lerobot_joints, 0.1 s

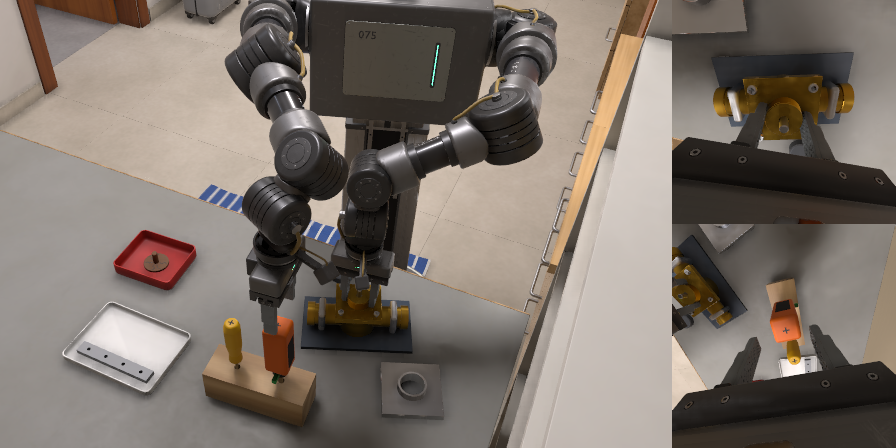R joints 110 -4 -139 40 -72 51 -123, 686 -160 265, 1 0 -100, 97 -23 1, 64. L joints 98 -9 -116 83 -63 11 -9, 496 -37 91, 0 0 -100, -20 -98 0, 43. Torso joints 749. Base. Camera 1359 -41 1094, -73 -4 -69, -9 100 3
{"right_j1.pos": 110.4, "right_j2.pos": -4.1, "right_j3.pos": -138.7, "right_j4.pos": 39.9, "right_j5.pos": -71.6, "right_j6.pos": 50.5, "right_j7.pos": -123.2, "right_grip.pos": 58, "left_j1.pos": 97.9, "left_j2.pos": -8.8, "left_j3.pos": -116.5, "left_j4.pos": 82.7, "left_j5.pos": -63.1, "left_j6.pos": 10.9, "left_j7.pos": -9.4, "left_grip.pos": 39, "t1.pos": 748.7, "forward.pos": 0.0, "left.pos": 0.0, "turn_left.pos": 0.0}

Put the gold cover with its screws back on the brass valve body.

{"right_j1.pos": 110.4, "right_j2.pos": -4.2, "right_j3.pos": -138.8, "right_j4.pos": 39.8, "right_j5.pos": -71.6, "right_j6.pos": 50.6, "right_j7.pos": -123.2, "right_grip.pos": 58, "left_j1.pos": 97.8, "left_j2.pos": -8.7, "left_j3.pos": -116.5, "left_j4.pos": 82.9, "left_j5.pos": -63.1, "left_j6.pos": 10.8, "left_j7.pos": -9.3, "left_grip.pos": 53, "t1.pos": 748.7, "forward.pos": -0.1, "left.pos": 0.0, "turn_left.pos": 0.0}
